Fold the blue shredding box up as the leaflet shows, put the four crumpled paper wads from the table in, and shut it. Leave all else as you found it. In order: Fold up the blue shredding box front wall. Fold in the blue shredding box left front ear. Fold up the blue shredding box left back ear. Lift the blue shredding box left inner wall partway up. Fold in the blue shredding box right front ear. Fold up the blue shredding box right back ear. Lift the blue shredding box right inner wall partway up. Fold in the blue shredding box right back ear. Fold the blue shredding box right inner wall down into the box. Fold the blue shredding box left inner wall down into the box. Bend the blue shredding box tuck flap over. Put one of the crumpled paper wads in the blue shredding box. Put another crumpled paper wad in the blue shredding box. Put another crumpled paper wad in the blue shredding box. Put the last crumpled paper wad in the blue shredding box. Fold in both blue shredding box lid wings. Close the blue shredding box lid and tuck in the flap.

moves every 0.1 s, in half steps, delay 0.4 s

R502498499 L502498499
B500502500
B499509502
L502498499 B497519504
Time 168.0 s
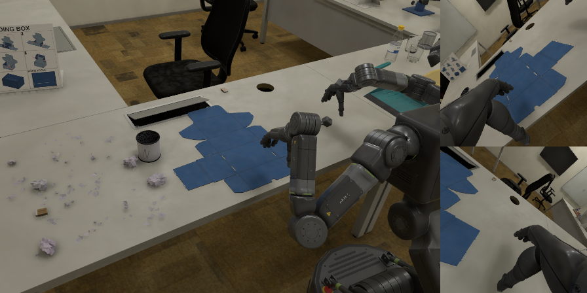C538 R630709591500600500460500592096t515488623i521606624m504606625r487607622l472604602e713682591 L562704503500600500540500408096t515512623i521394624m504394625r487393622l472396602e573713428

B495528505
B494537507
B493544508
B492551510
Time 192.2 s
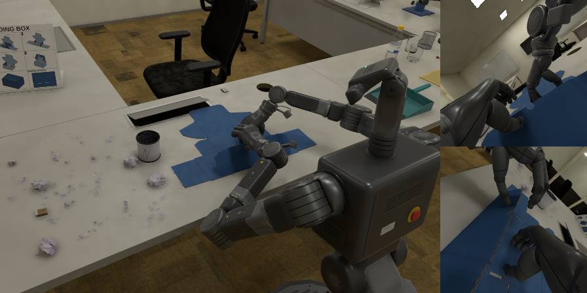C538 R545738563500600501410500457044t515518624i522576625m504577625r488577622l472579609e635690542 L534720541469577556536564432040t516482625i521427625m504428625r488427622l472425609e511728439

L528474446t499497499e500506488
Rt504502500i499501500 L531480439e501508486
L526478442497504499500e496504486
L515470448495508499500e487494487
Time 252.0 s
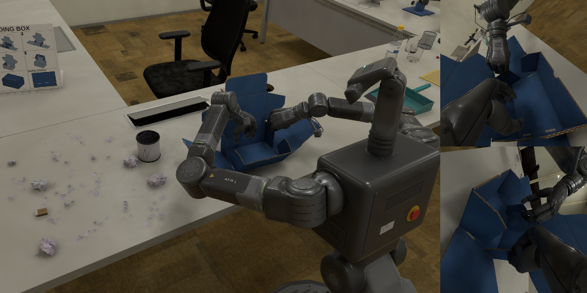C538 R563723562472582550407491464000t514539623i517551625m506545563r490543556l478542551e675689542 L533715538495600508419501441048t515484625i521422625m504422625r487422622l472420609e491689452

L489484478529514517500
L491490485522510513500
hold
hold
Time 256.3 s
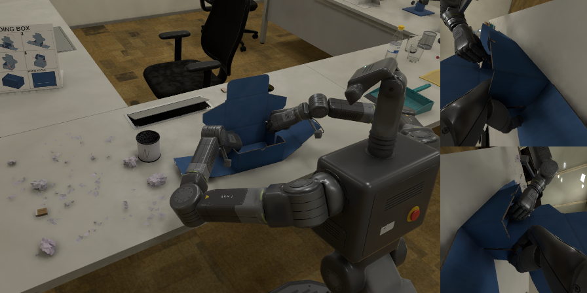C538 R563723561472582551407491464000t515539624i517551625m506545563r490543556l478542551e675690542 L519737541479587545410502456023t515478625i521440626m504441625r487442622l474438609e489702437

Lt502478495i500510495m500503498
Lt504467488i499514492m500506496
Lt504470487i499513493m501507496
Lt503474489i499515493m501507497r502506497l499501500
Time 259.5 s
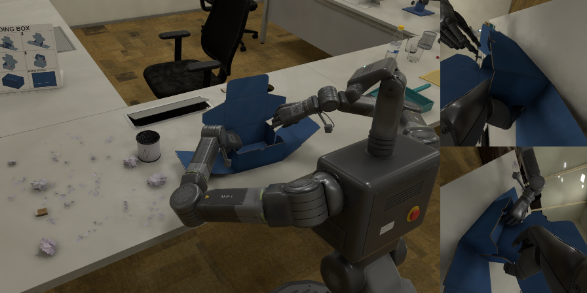C538 R568711553474582551407492464031t515516626i515580627m506543587r490537572l479537562e679685542 L519737541479587545410502456000t516464623i521452624m504452624r488452621l474452609e489701437

Rr501510498l500516494
R505496501497500499500t500502501i500497501m500496500r500499499l501498501
R534486514484500500500t500504501i500495501m500495500r500496500l500496502
R566476528472500503500t500504501m500495500r500495500
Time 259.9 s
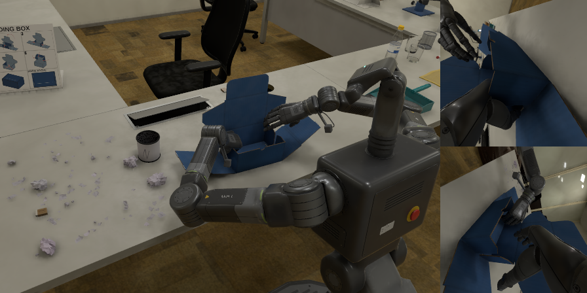C538 R568711553474582551407492464096t515489623i521605624m504603625r487600623l471596607e679685542 L519737541479587545410502456000t516464623i521452624m504452624r488452621l474452609e489701437

R583470536464500503500t500507501i500494500m500495500r500496500
R583470536462500502500
R583470536461500505500r500499500
R583474536462500507500
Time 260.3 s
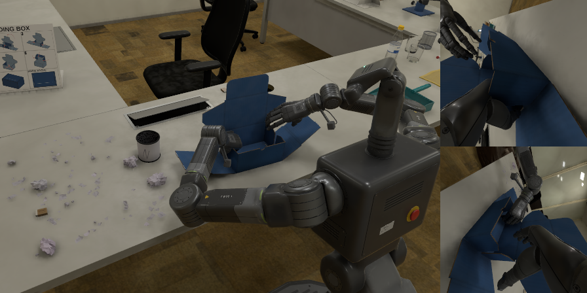C538 R573709554473586545407489465096t515490624i521601625m504601625r487600622l472598606e681684542 L519737541480587545410502456000t516464623i521452624m504452624r488452621l474452609e489701437

R587484539465498512500e550492470
R591496538472498519500t500496499
R588512538479500527500t500500499
R584524533485500533500 Li498520489r500501499l501500499
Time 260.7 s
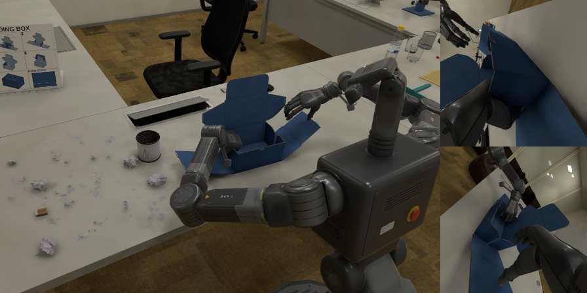C538 R590704561470593520408477469084t515497626i521597625m504597625r488597622l472596606e695680536 L519737541479587545410502456000t516464623i521452624m504452624r488452621l474452609e489701437

R578530532491500536500
R573538531494500536500
R548562522495500531500 Lr500501500l499499500
R523588512494500525500e490558492
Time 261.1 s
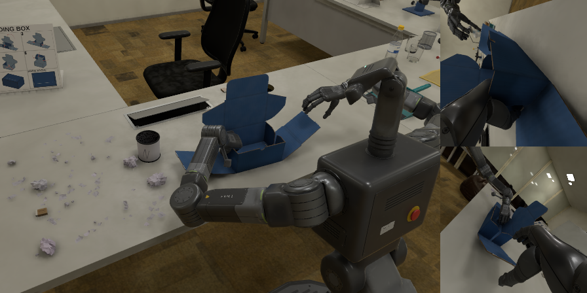C538 R608704569455589503413457475085t515496624i521597625m504597625r488598622l472596606e706680528 L519737541479587545410502456000t516464623i521452624m504452624r488452621l474452609e489701437

R490596495496498516500e475580494
R461584482499498510500e467588492
R432550469500496504500e464578494
R412514460499496503500e458570497
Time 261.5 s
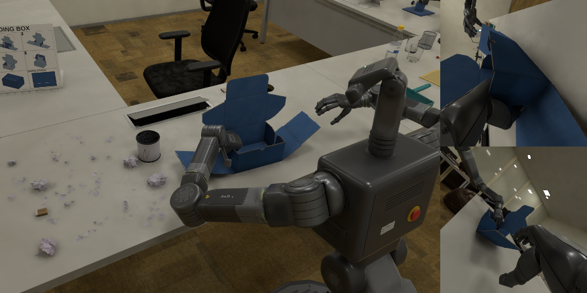C538 R621715575435576499426436477084t515497624i521597625m504597625r488598622l472596606e712683522 L519737541479587545410502456000t516464623i520452624m504452624r488452621l474451608e489701437

R406474461499492505500e454554505
R413452464497488511500e449536517
R419444470498484513500e448520527
R424452471498484508500
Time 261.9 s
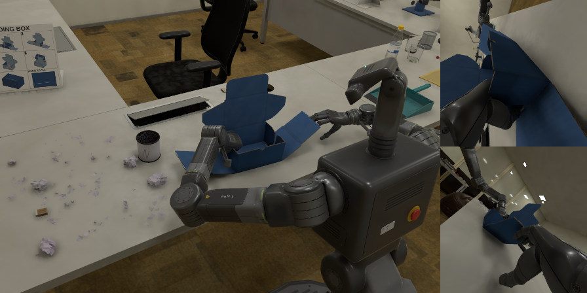C538 R611729571430571496432431477084t515497624i521597625m504597625r488598622l472596606e706700520 L519737542479587545410502456000t516464623i520452624m504452624r488452621l474451608e489701437

R422458472499484503500
R417466468500482500500
R415474468502482499500
R413482464502486499500i500501500e431500528
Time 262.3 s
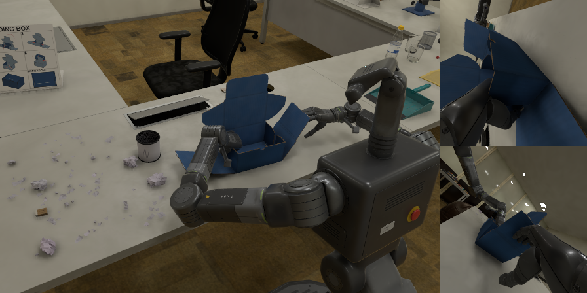C538 R593721564426566488439426472084t515497624i521597625m504597625r488598622l472596606e696709523 L519737542479587545410502456000t516464623i520452624m504452624r488452621l474451608e489701437

R414490463502492499500e441502519 Lt502475489i498521488
R424498464e451508511
R452504475i500501500 Lr500503499
R481500488
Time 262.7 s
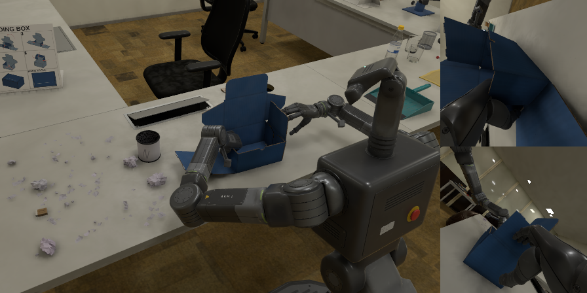C538 R575715557428566479443426465084t515497624i521596625m504597625r488598622l472596606e683710530 L519737541479587545410502456000t516464623i520452624m504452624r488452621l474451608e489702437

hold
R502500499m500501500
R501500497501502497500t500505500i500497500m500497500r500497500l500497501
R496504482506506487500t500507500i500495500m500495500r500495500l500495502
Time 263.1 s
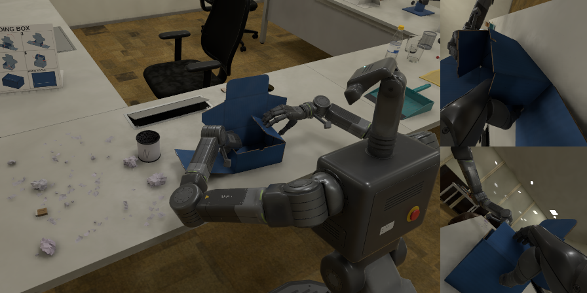C538 R563714552429566478443426463084t515497624i521597625m504596625r488598622l472596606e673711533 L519737541479587545410502456000t516464623i521453624m504452624r488452621l474451608e489702437

R494508466510510475500t500507500i500494500r500495500l500495502
R492508472514508468500t500502500i500494500m500495500r500495500l500494501
R491508485515506467500i500494500m500495500r500495500l500496500 Lr501504498
R490510495514506466500i500494500m500495500r500495500
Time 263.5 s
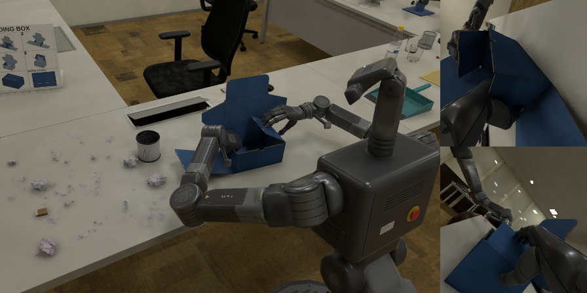C538 R563714551429567479442427463081t515500624i521596625m504596625r488596622l473593608e673711533 L519737542479587545410502456000t516464623i521453624m504452624r487453621l474451608e489701437

R492512498514506466500i500494500m500495500r500495500e484448528
R495512499516504465500i500493500m500495500r500495500l499503498
R497514499516504465500i500493500m500495500r500495500l499503498
R496516498514506466500i500494500m500495500r500495500l499508498
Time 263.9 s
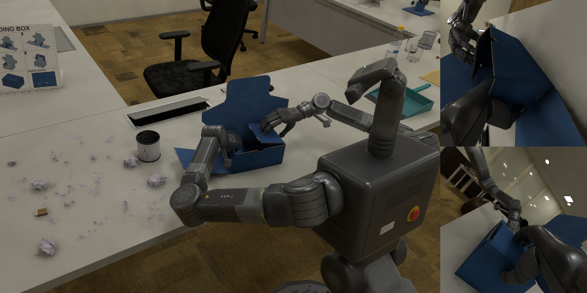C538 R561717547445583490425446461073t514503624i521591625m504590625r488589622l474583611e675704536 L519737541479587545410502456000t516464623i521453624m504452624r487453621l474451608e489702437

R495518499514506466500i500500501m500495500r500495500
R497520499516506465500m500495500r500495500
R498522501515504467500m500499500r500495500
R503524501510504478500t500510501i500494500m500499500r500498500
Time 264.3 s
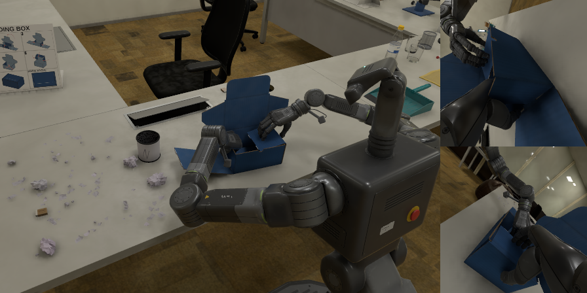C538 R561721547468595501413471459066t515503624i521584625m504584625r488583622l474583611e671694542 L519737541479587545410502456000t516465623i521453624m504452624r487453621l474451608e489702437

R505524501504502488500
R508522502t500508500
R508520502t500506500i500495500m500497500r500498500
R508516502t500505499i500495499m500496499r500496500
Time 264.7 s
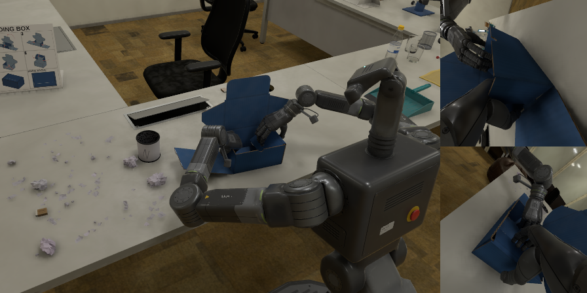C538 R561726548492599511408497461064t515504624i521585626m504581625r488577622l473590609e663688545 L519737541479587545410502456000t516464623i521453624m504452624r487453621l474451608e489702437

R505514501t500505499i500494499m500495499r500495500
R505512501t500505499i500494499m500496500r500495500
R508512502i500495500m500496501
R508510502t500503500i500496500m500497500r500497500
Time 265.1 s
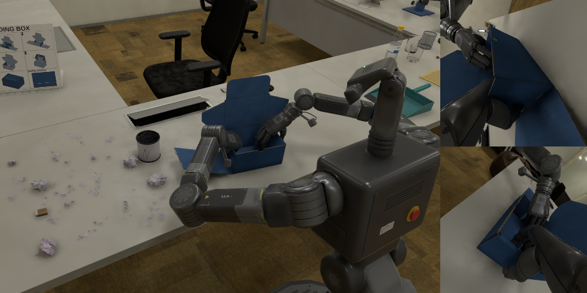C538 R563730549495599512408500462049t515514625i521579626m504579625r488576622l473591609e663689545 L519737541479587545410502456000t516465623i521453624m504452624r487453621l474451608e489702437

R508508502t500503500i500496500m500496500r500497500
R508504502t500505500i500495500r500497500
R508502502t500506500i500494500m500496500r500497500
R508502502t500507499i500493499m500496499r500498500
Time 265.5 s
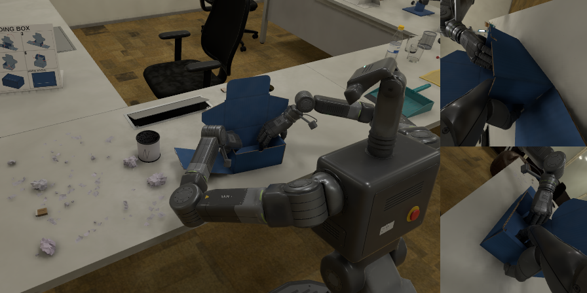C538 R564733549495599512408500462039t515520624i521573625m504573625r488570622l473591609e664690544 L519737541479587545410502456000t516465623i521453624m504452624r487453621l474451608e489702437

R508504502t500507498i500492498m500495499
R509502504499500503500t500507498i500491498m500494499r500498499
R509500504497500507500t501506499i500490499m500494499r500497499l500499500
R509498504497500507500t501507499e517500497
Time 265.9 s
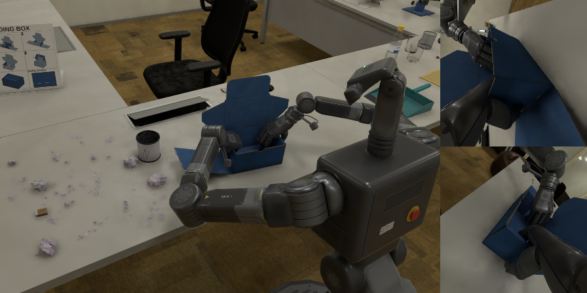C538 R565734550494599512408500461031t515525624i521571625m504571625r488568622l473590609e665690544 L519737541480587545410502456000t516465623i521453624m504452624r487452621l473451608e489702437

R508496502497498507500t501507498i499490498e515498498 Lt501474489i498521488r502506497
R507494500497498507500t501508498i499489497m500494498l500498501
Rt501511497i500486497m500491498
R503494501499500503500t501512497i500486497
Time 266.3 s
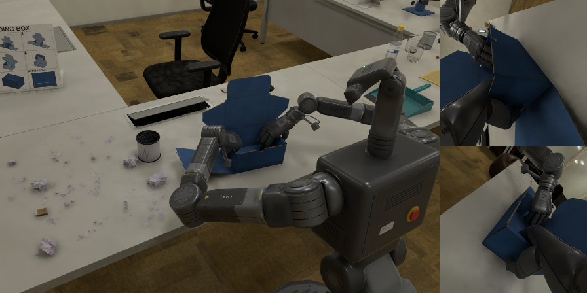C538 R566734550491599511408496461025t515529623i521570626m504569625r488567622l473589609e667691543 L520737541480587545410502456000t515465623i521453624m504452624r487452621l473451609e489702437

R503496501t501513497r500497499l500501500 Lt502473488i498519489r500505497
Rt501515495i499486496m501492497
Rt502516495i499486496m501492497
Rt502517495i500486496m501492498
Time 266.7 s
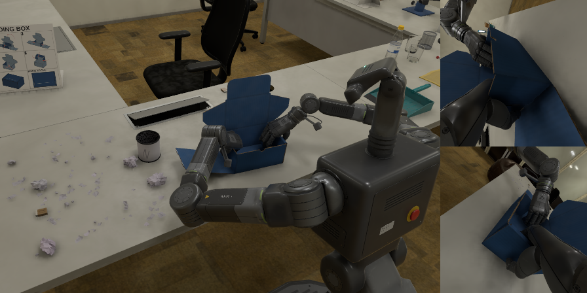C538 R566734550487599509409492460022t515530623i521568626m504567625r488566621l472588610e669691543 L520737541480587545410502457000t515465623i520454624m504452624r488452621l473450609e489701437

Rt502517494r500499500
Rt502518494i500487496m500493498
Rt502519493i499486496m500492498r500499500
Rt502520492i499486495m500493497r500499500
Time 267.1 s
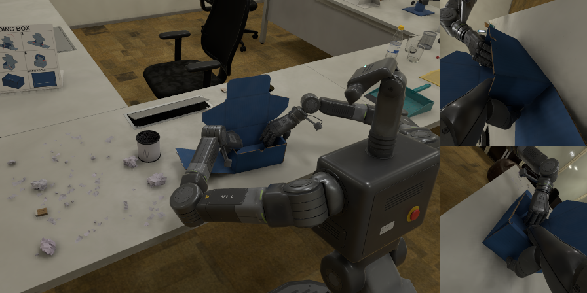C538 R567734550487599509409492460015t515533622i520564625m504563625r488564621l472588610e669691543 L520737541480587545410502456000t515465623i521454624m504452624r487452621l473450609e489701437

Rt502521492i499487496m500493498r500499500
Rt503520492i499488496m500494498r500498500
R499504498497500507500m500494498
R502512499493498516500t502516494i499490496
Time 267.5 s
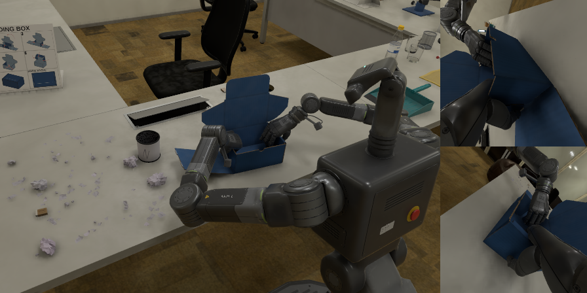C538 R567734551487599509408492461006t516537622i521558624m504558624r488563621l472588610e669691543 L519737541479587545410502456000t515465623i521454624m504452624r487452621l473451609e489701437

R502514499495498515500t501512496i500492497m500496499
R502510499t501509497i500494498m500497499
Rt501507498i500495498
Rt501505499l500502499
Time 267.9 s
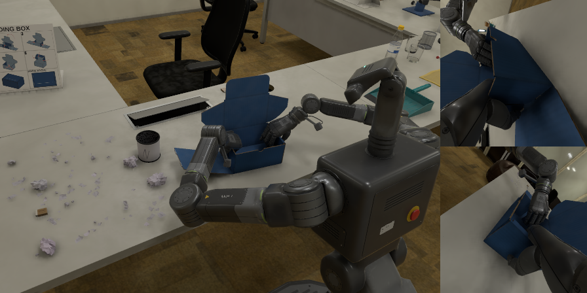C538 R567734550484598508409488461004t515538622i521557625m504557624r488561621l472588610e670692543 L519737541479587545410502456000t515465623i521454624m504452623r487452621l473451609e489701437

Ri500496499m500497499r500501501
Rt501504499
Rt501505499m500498499
R501508497500500500500t501506498r500499500
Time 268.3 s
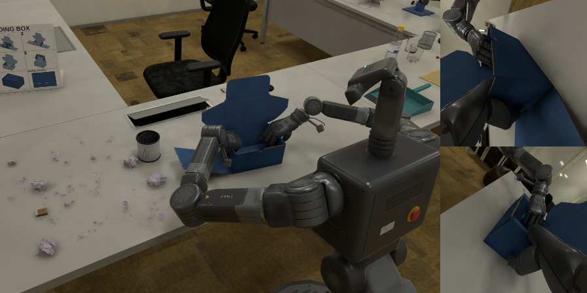C538 R567735550479598506410483460005t515538622i521557625m504557625r488561621l472588610e672694541 L519737541479587545410502456000t515465623i521454624m504452623r487452621l473451609e489701437

Rt502517493i499490496m500495497r500497499l500503499
Rt504529486i499484493m501491496r500496499l500502499
Rt504530484i499483492r500496499
Ri498482492m501490495r500497499
